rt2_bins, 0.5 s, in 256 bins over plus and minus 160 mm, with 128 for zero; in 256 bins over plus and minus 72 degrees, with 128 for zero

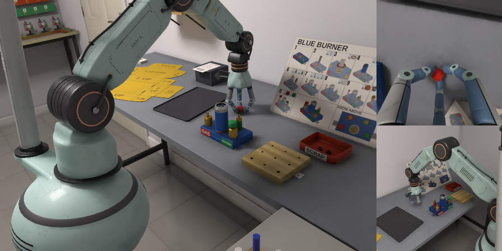R 574 -46 877, -1 0 -100, 92 -40 -1, 22, tips 0 -18 147, 15 9 147, -18 11 146. Base. Camera -367 -664 1404, 64 61 -46, 65 -75 -9

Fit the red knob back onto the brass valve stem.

0 128 128 128 128 128 128 255 128 132 126 122 125 125 133 125 126 128 128 128
